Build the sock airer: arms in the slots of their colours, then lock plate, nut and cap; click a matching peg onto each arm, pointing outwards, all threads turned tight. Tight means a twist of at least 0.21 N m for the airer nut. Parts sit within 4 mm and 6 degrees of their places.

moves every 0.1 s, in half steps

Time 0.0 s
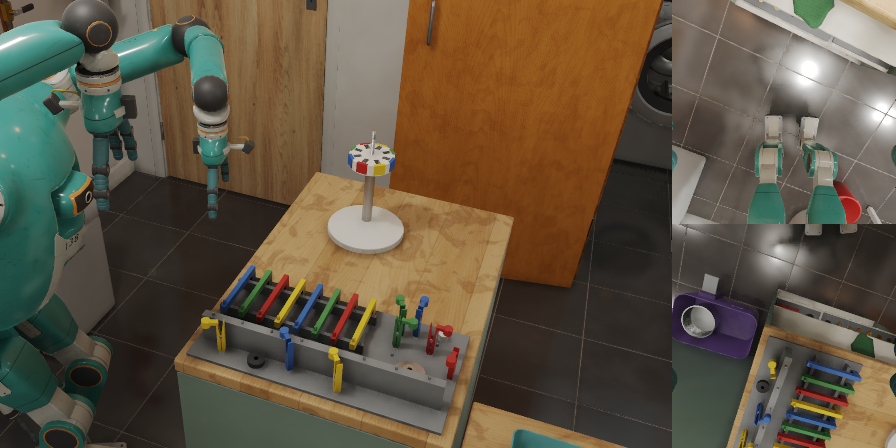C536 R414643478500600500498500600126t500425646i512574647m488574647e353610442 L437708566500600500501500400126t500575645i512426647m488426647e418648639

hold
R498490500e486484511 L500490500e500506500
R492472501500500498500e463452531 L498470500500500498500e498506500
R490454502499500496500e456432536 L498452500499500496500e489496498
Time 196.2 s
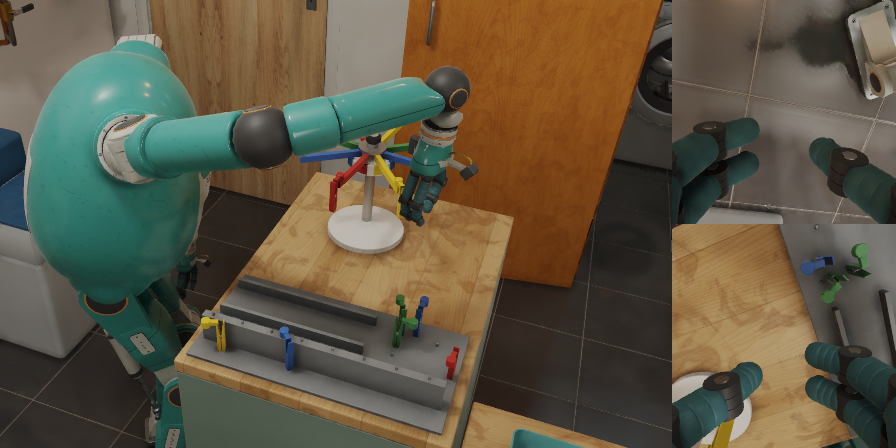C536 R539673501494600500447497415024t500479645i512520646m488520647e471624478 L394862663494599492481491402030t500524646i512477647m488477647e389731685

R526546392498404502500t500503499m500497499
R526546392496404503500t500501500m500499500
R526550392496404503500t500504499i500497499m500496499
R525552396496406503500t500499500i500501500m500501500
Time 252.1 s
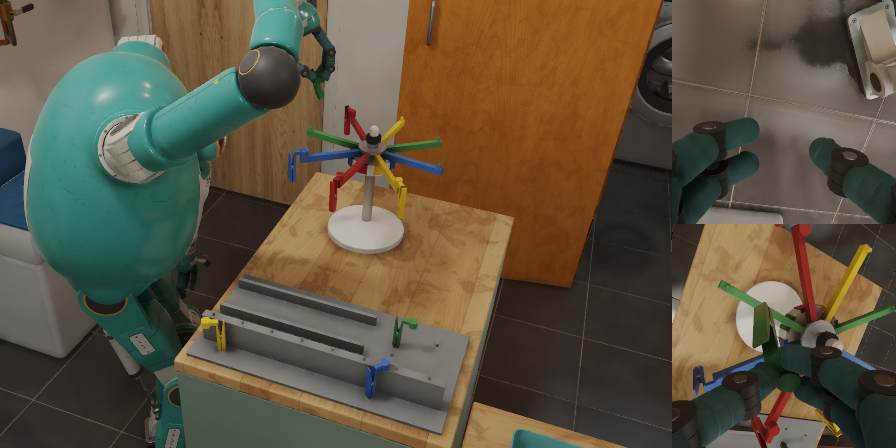C536 R489640575536593508591463518002t500489644i512505645m488513647e473609499 L394862663494599492481491402030t500524646i512477647m488477647e389731686

R481576556462436539500e537510583
R490582534471462533500e529516560
R496574515482482523500e522520535
R498554502492494512500
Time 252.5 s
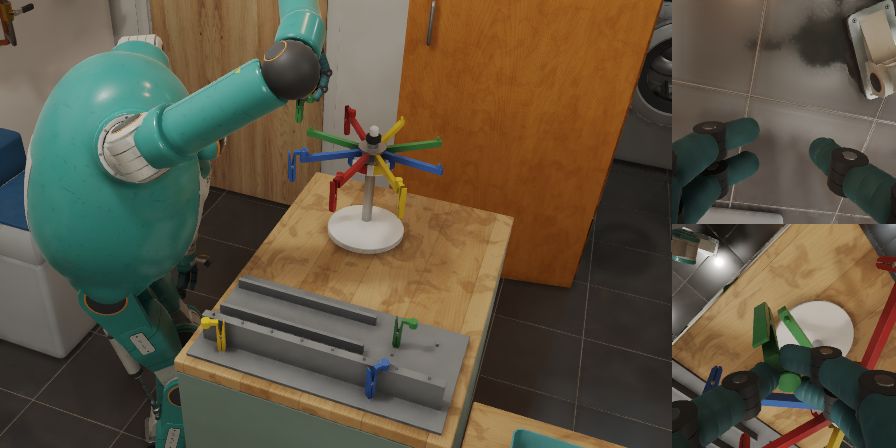C536 R485657583512599494585493552002t500489644i512505645m488513647e480612512 L394862663494599492481491402030t500524646i512477647m488477647e389731685

R500530500
R500512500i500481490m500470484
hold
hold
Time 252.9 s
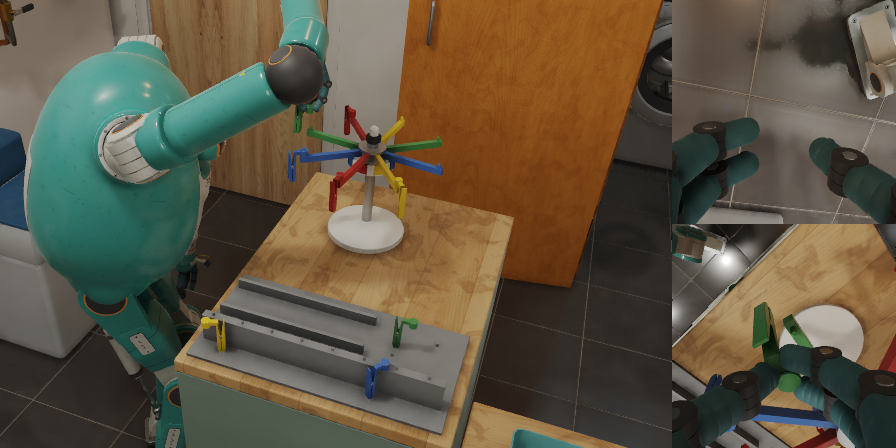C536 R485661583511599493585494553002t500489644i512505645m488513647e481614513 L394862663494599492481491402030t500524646i512477647m488477647e389731686

R504510510499494492500
R505524519500490486500
R503532518500492490500
R501532506
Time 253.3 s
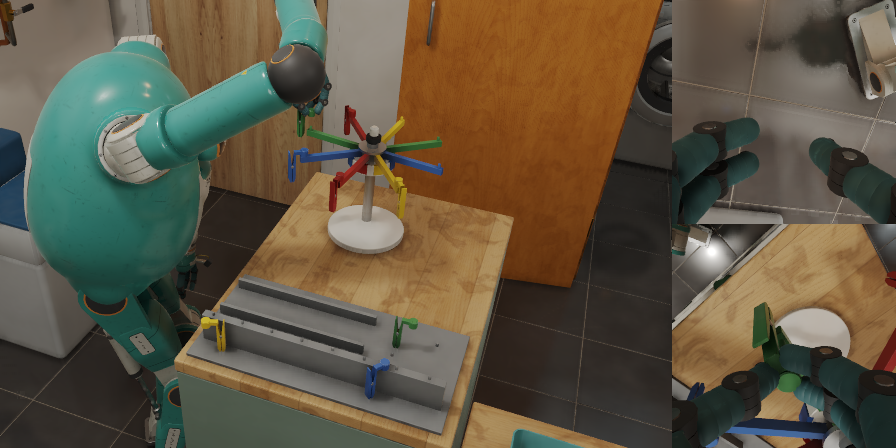C536 R486665586518598494581489557002t500489644i512505645m488513647e482615515 L394862663494599492481491402030t500524646i512477647m488477647e389731686

R502528500
R502522498
R500516500
R500514500
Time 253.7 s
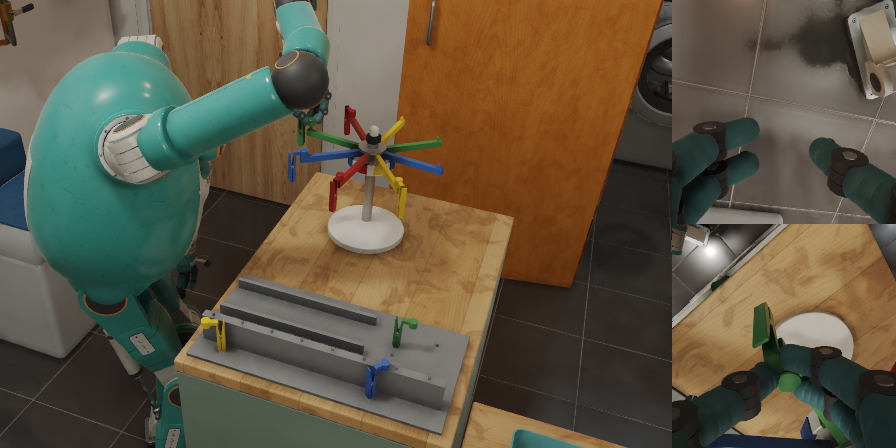C536 R486670586518598494581489557002t500489644i512505645m488513647e483617514 L394862663494599492481491402030t500524646i512477647m488477647e389731686

R500512500
R500508500
R502506500
hold
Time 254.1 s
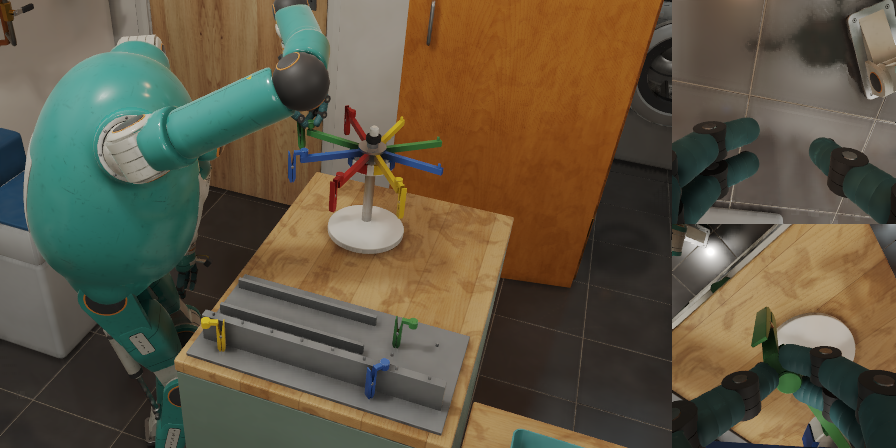C536 R486671586518598494581489557002t500489644i512504645m488512647e483618515 L394862663494599492481491402030t500524646i512477647m488477647e389731686

hold
R504508499503504508500
R506514499506506513500
R506518499506504511500
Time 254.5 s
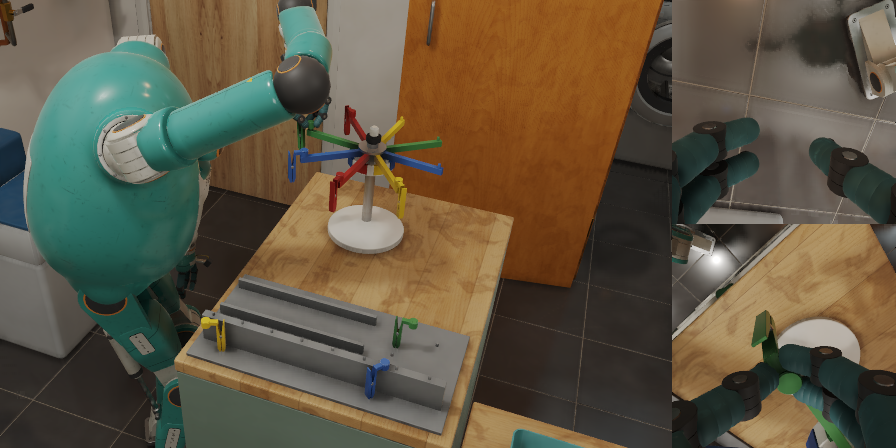C536 R486672586513599496583492555001t500490644i512505645m488512647e484619513 L394862663494599492481491402030t500524646i512477647m488477647e389731686

R504520499
R504522499i500482490m500471483
R504520499
R504520497
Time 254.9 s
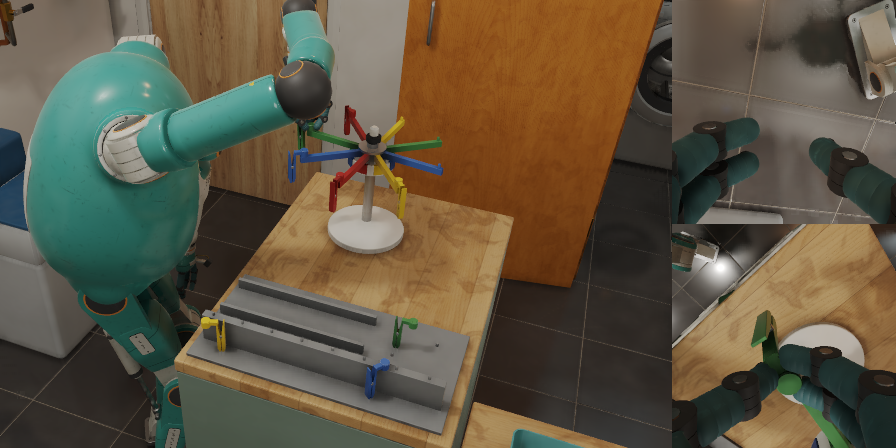C536 R486674586511599497583492555001t500490644i512504645m488512646e485620513 L393862663494599492481491402030t500524646i512477647m488477647e389731685

Rt500529482i500480488m500474487
hold
hold
R504512499
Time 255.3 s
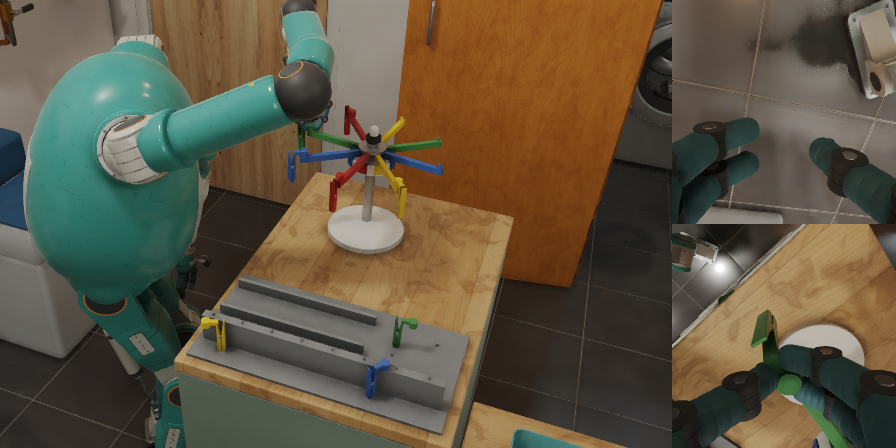C536 R486674586511599498583492555001t500490644i512504645m488512646e485620512 L393862663494599492481491402030t500524646i512477647m488477647e388731685

R502504500
R502498498
R502492498e494490499
R502492500
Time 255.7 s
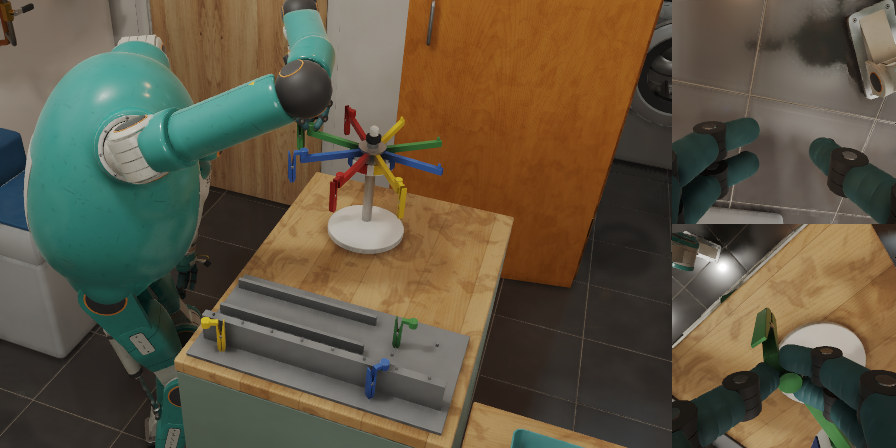C536 R486673586511599497583493555001t500490644i512505645m488513647e484620513 L394862663494599492481491402030t500524646i512477647m488477647e389731686

hold
hold
hold
R502496500500512498500
R502498500500522498500
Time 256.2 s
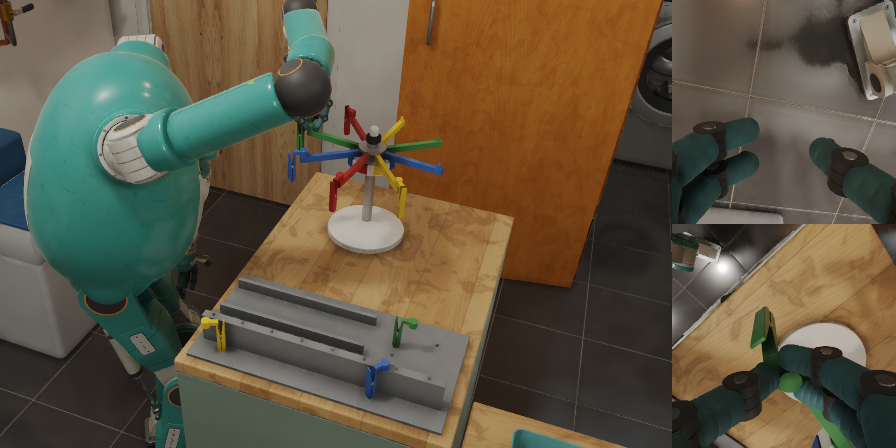C536 R486673586511599496585493552001t500490644i512505645m488512647e484619513 L394862663494599492481491402030t500524646i512477647m488477647e389731685

R502498500500518498500
hold
hold
R502498498500490500500
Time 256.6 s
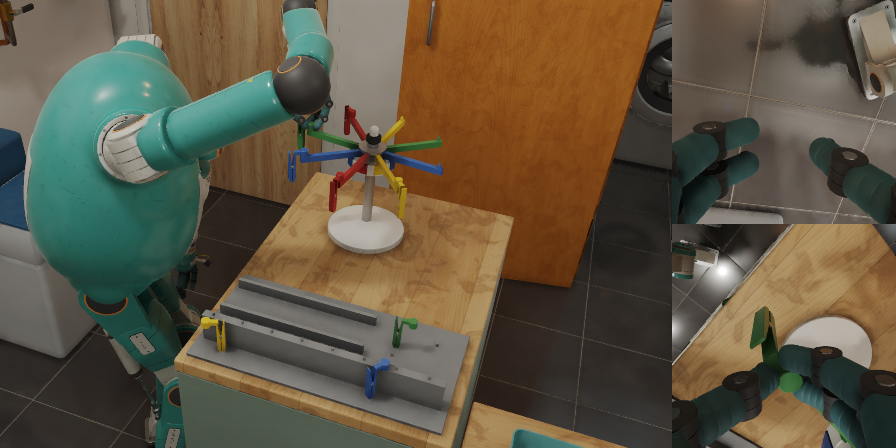C536 R486673586511599496589492545001t500490644i512505645m488512647e484619513 L394862663494599492481491402030t500524646i512477647m488477647e389731685

R502498498500480500500
R502498498500484498500
hold
hold
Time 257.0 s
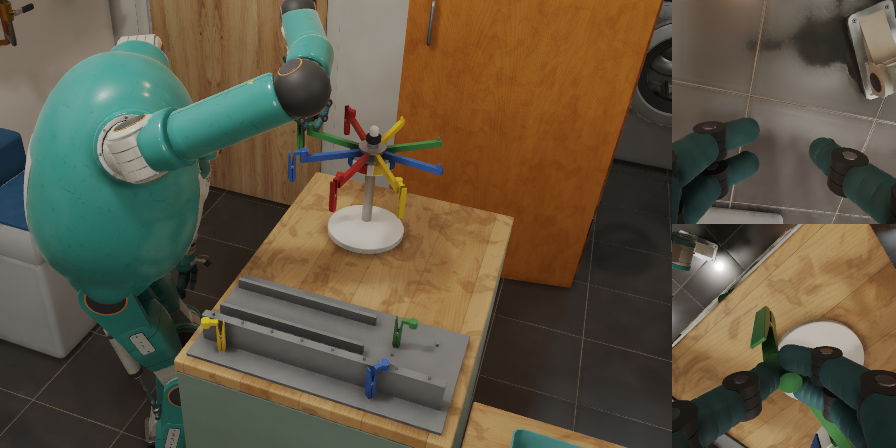C536 R486673586512599497584492554001t500490644i512505645m488512647e484619513 L394862663494599492481491402030t500524646i512477647m488477647e389731685

R502498500500510502500
R502498500500520502500
R502498500498516500500t500528483i500480489m500472485
hold
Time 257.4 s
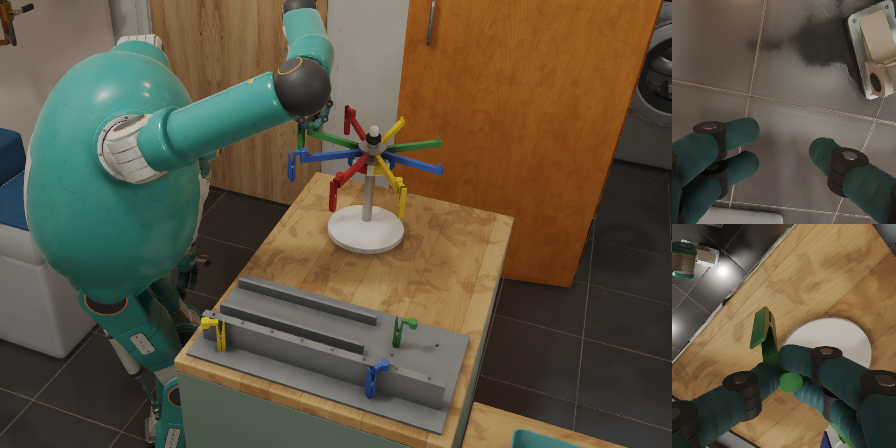C536 R486673586511599495588492546001t500490644i512505645m488512647e484619513 L394862663494599492481491402030t500524646i512477647m488477647e389731685

R502498500500502500500
hold
R502498500500500500500
R502498498500490500500
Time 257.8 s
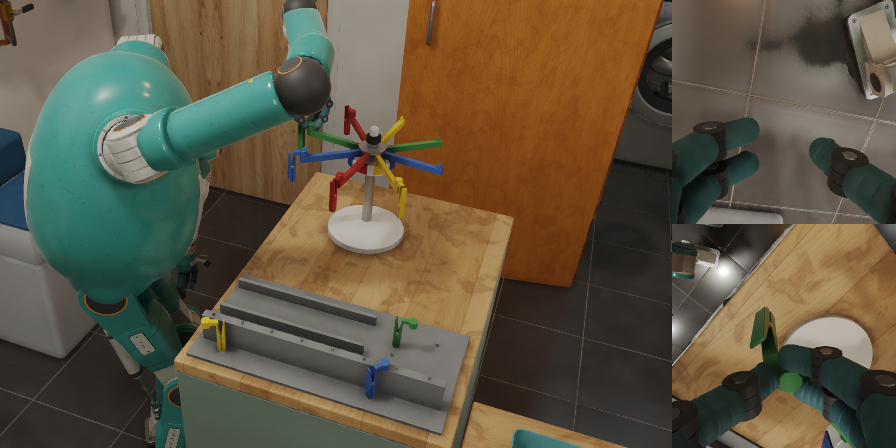C536 R486673586511599495589493546001t500490644i512505645m488512647e484619513 L394862663494599492481491402030t500524646i512477647m488477647e389731685

R502498498500480500500
R502498498500484500500
hold
hold
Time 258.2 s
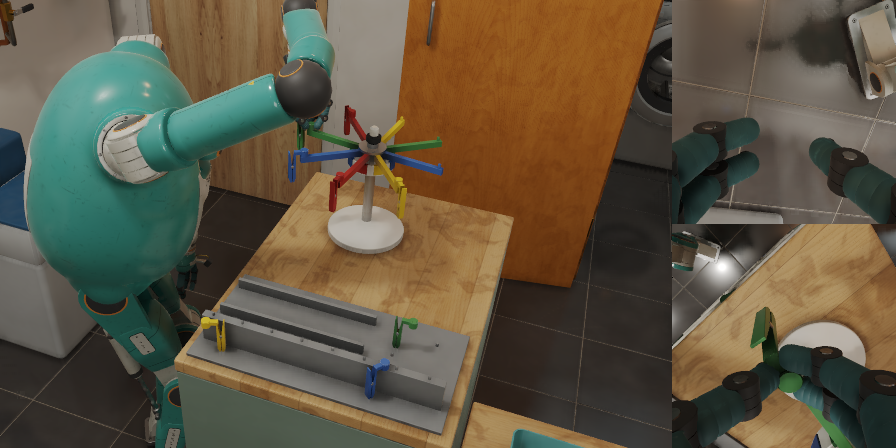C536 R486673586511599497584493554001t500490644i512505645m488512647e484620513 L394862663494599492481491402030t500524646i512477647m488477647e389731685

R502500498500506500500
R502500500500510500500t500522488i500485492m500478489
R502498500500508500500t500508497i500495498m500492497
Rt500499500i500501500m500501500
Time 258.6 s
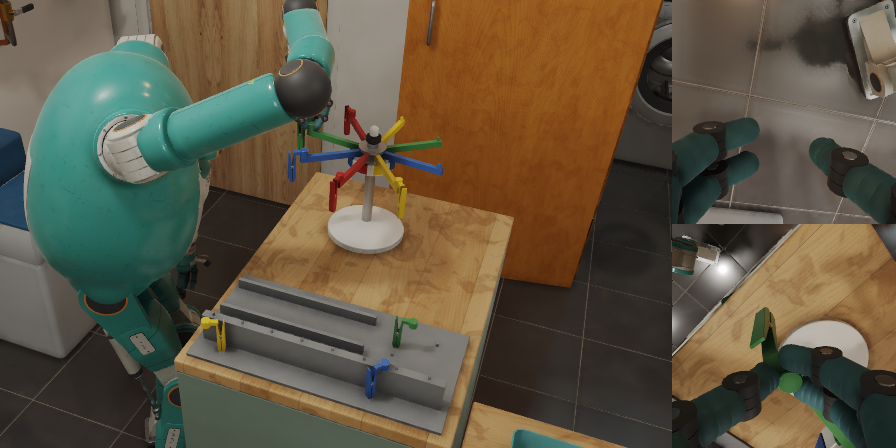C536 R486673586511599496586493550002t500489644i512505645m488513647e484620513 L394862663494599492481491402030t500524646i512477647m488477647e389731685

Rt500498500i500502500m500502500
Rt500497500i500503500m500503500
Rt500497500i500504500m500503500
Rt500493500i500512501m500505499
Rt500493500i500514501m500503499
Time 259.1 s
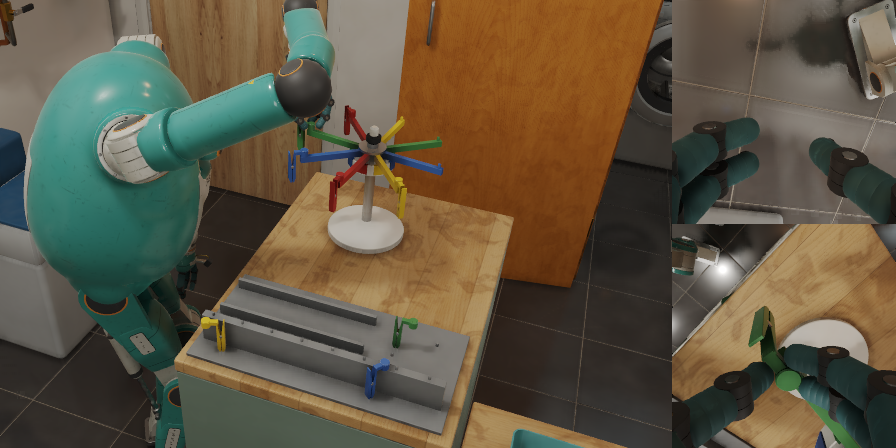C536 R486672586511599496586493550012t500484645i512510645m488517647e484620513 L394862663494599492481491402030t500524646i512477647m488477647e389731685

Rt500496500
Rt500499501i500504501
hold
R502494500
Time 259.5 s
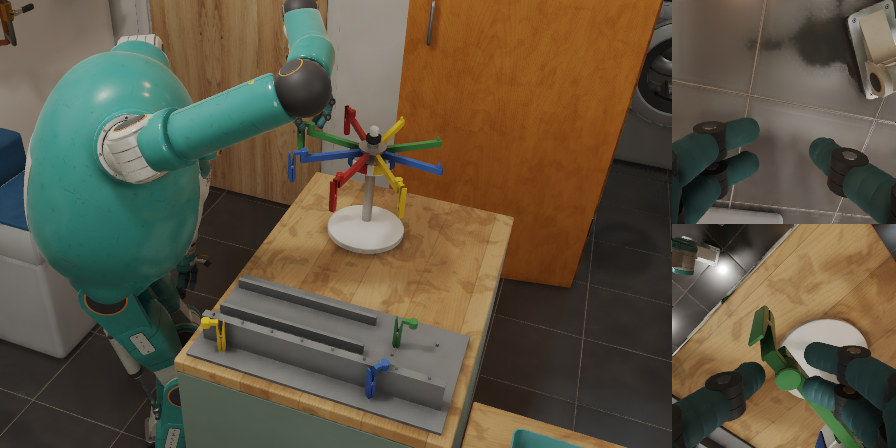C536 R486672586511599496586493550022t500480645i512520647m488519646e484620513 L394862663494599492481491402030t500524646i512477647m488477647e389731685

R502486502e494488501
R502478502
R500472500500500502500
R500458500503500508500
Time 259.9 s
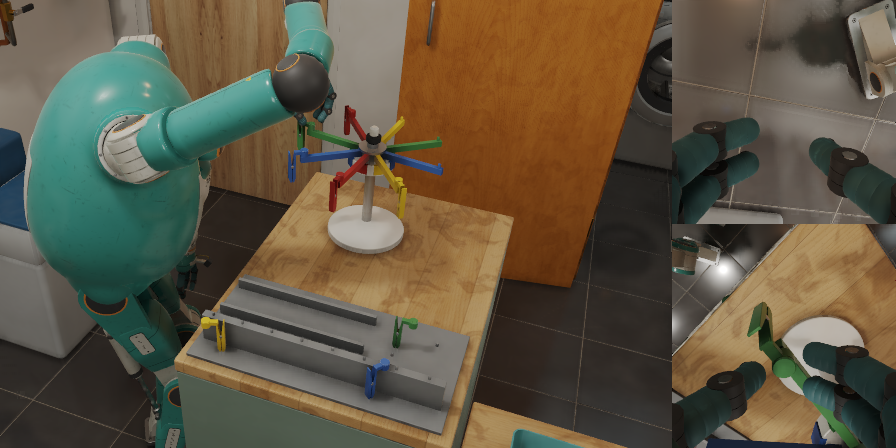C536 R487668586510599496587493550022t500480646i512519647m488519646e483617513 L394862663494599492481491402030t500524646i512477647m488477647e389731685

R502450500507500515500
R502460500507500515500
R502476500504500511500
R500488500
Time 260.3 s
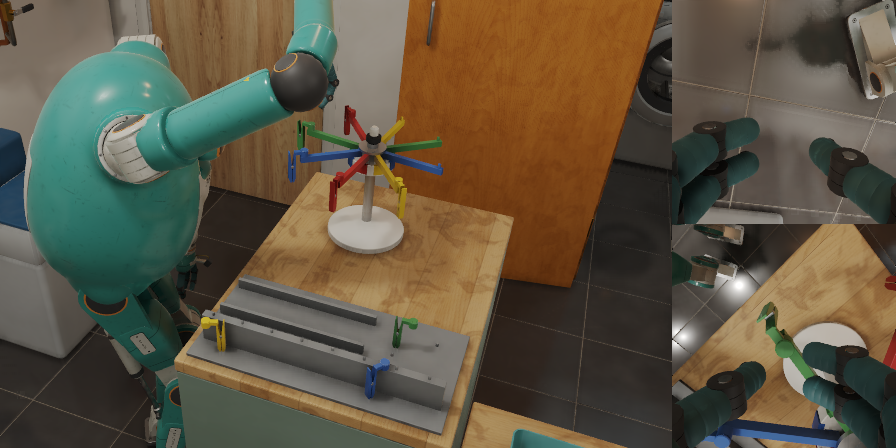C536 R487660586500600500587500550022t500480646i512519647m488519646e483617512 L394862663494599492481491402030t500524646i512477647m488477647e389731685

R500496500
hold
hold
B501501505
B503505518
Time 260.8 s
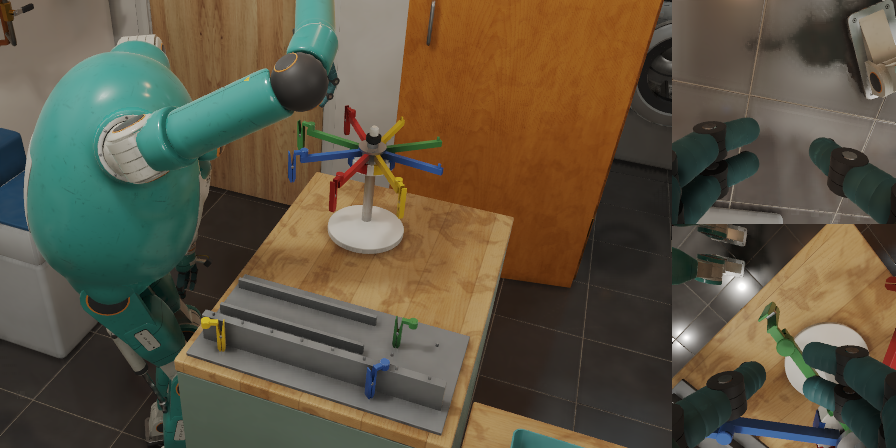C536 R487659586500600500587500550022t500480646i512519647m488519646e483617513 L393862663494599492482491402030t500524646i512477647m488477647e388731686

B506511536
B509516552
B510519560
B510519559
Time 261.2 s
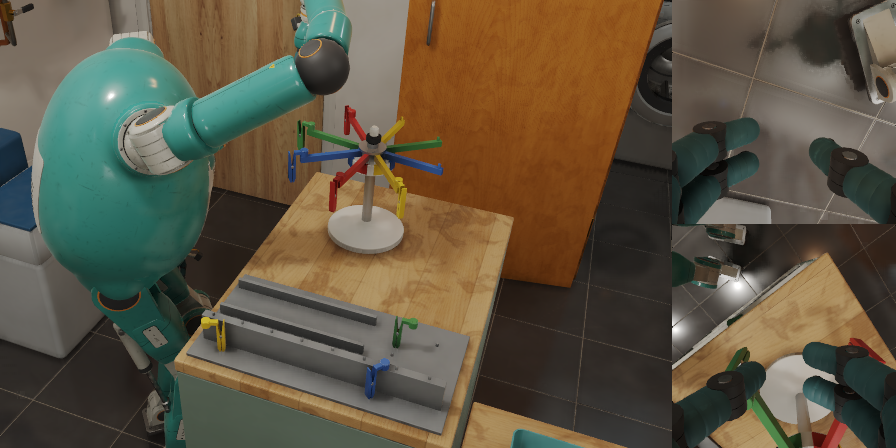C536 R487660606500600500579500561022t500480646i512519647m488519646e493617532 L384862669495599491495491401030t500524646i512477647m488477647e376731690

B508516551
B506511537
B503505518
hold
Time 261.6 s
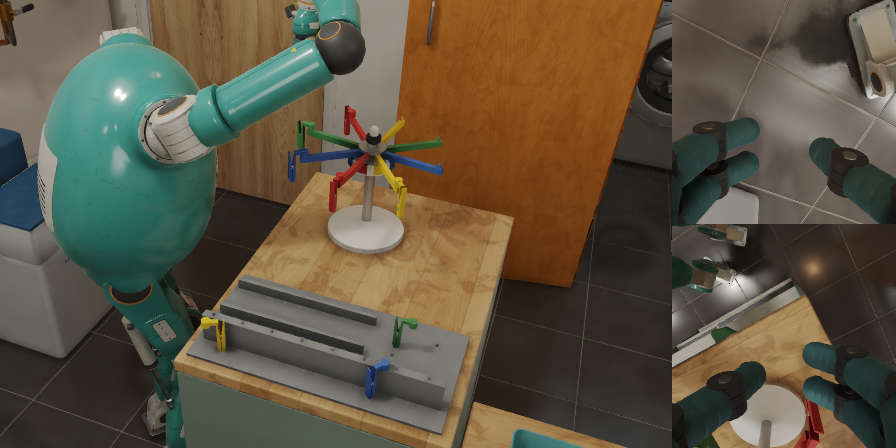C536 R485660623500600500571500570022t500480646i512519647m488519646e500617550 L375862673496599490507490401030t500524646i512477647m488477647e365731693

hold
hold
hold
hold
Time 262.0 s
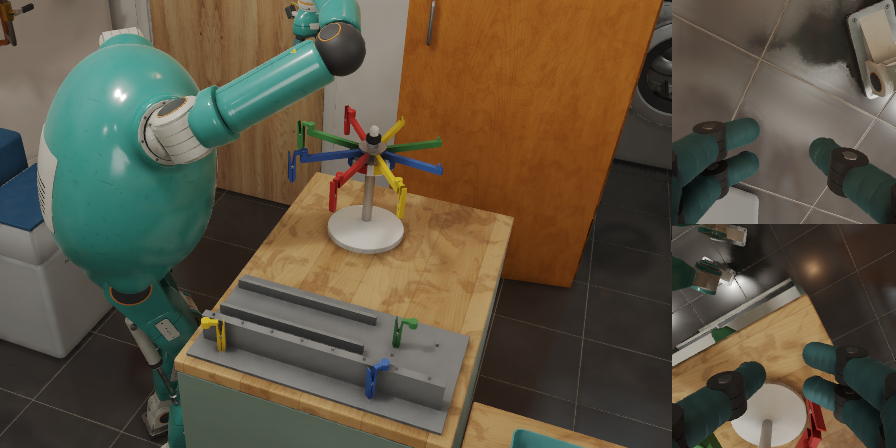C536 R485660622500600500572500570022t500480646i512519647m488519646e499617549 L376862673496599490506491401030t500524646i512477647m488477647e365731693

hold
hold
R501484496504504497500
R504466487507514495500t500501500i500499500
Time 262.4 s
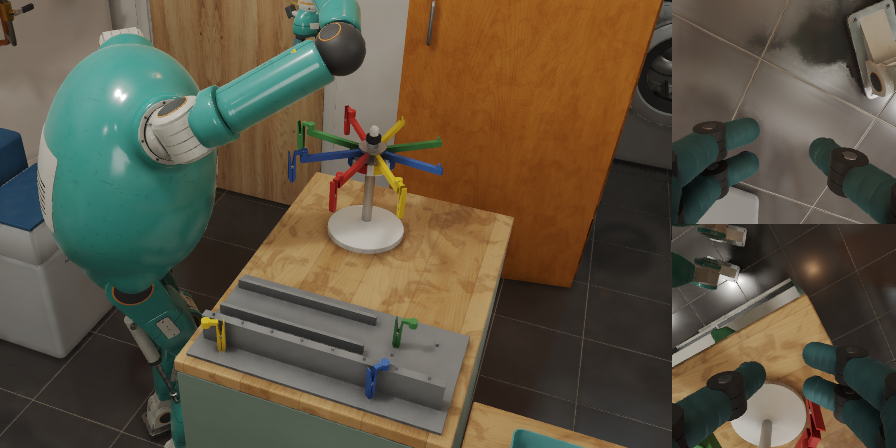C536 R485658621501600501572499569022t500480646i512519647m488519646e499616549 L376862673496599490507491401030t500524646i512477647m488477647e365731693

R510456462509544492500m500499500
R515458436511574492500
R519470422513590494500e476476407
R522484419512596498500e471484406
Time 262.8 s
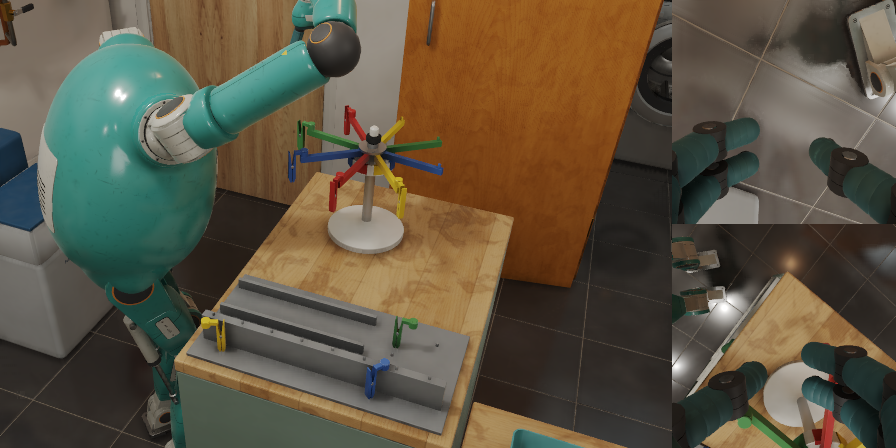C536 R489650610508599507595490528020t500481646i512519647m488518646e496611534 L376862673496599490507491401030t500524646i512477647m488477647e365731693

R524496419510598500500e474496411
R524502419509598503500e473502417
R524506419509600503500e472506422
R522508419509600503500e471510426
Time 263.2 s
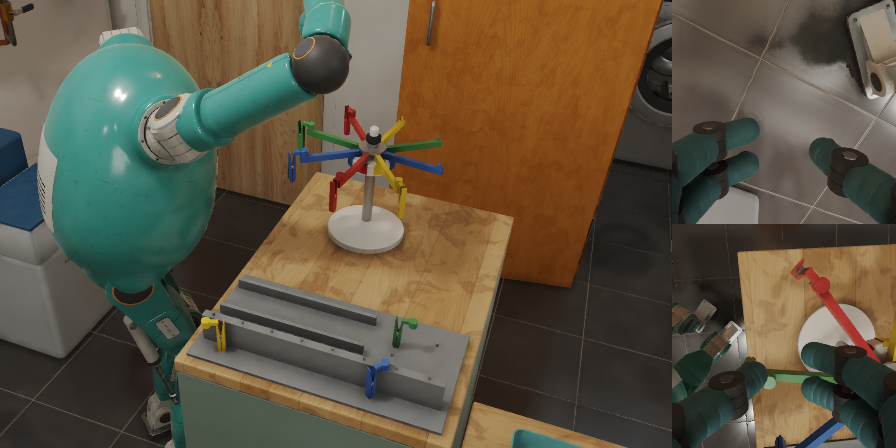C536 R495650593513599507590492457020t500481646i512518647m488518646e490611515 L376862673496599490507491401030t500524646i512477647m488477647e365731693

R522512419509598503500e472516430
R524516419509598505500e472522434
R526516416509600505500e468524434
R526518416509600505500e467526437
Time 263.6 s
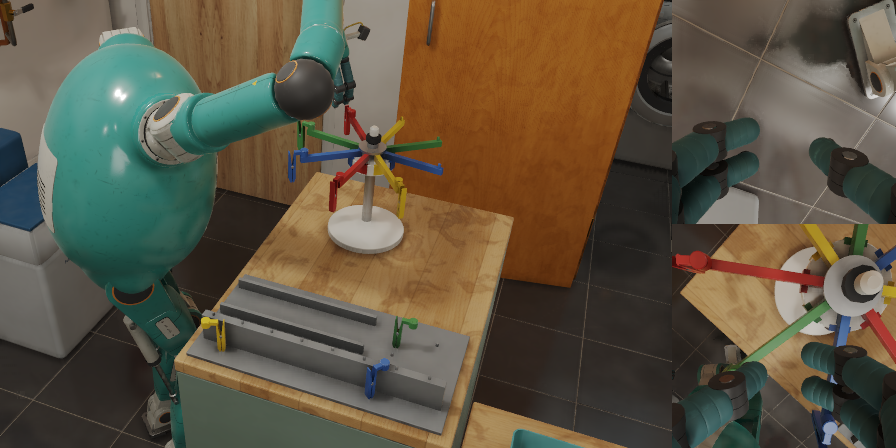C536 R500653575515599504538499407020t500481646i512518647m488518646e484616500 L376862673496599490507491401030t500524646i512477647m488477647e365731693

R524520419511598504500
R522520419511598504500
R524524417511600504500
R524524419513600504500
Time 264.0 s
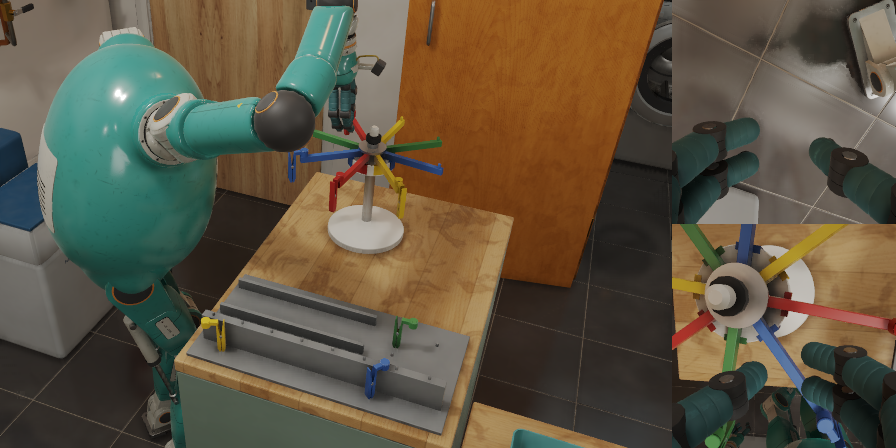C536 R506657557514599503466507406020t500481646i512518647m488518646e477623487 L376862673496599490507491401030t500524646i512477647m488477647e365731693

R526524418513598504500
R526526416513598504500
R524528417513598504500
R524528419515598504500
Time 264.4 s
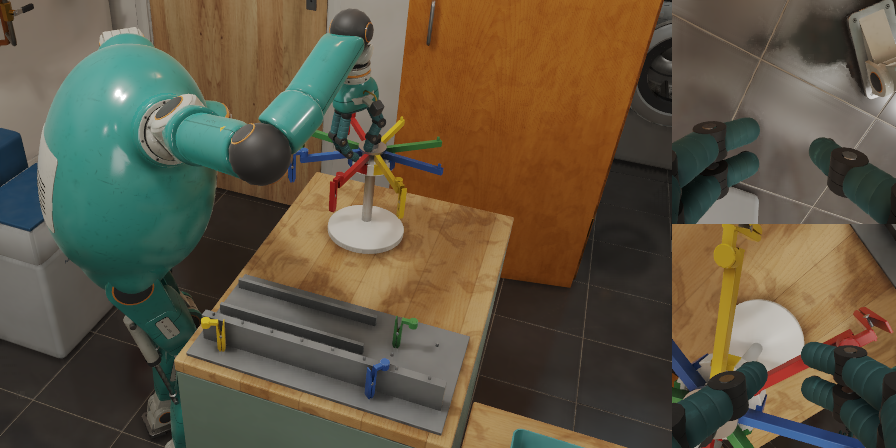C536 R512663540513599503412513454020t500481646i512518647m488518646e468632477 L376862673496599490507491401030t500524646i512477647m488477647e365731693

R524530419514598502500
R524532417514598502500e456534471
R524532417514598502500e459534475
R524532419516598501500e462534478
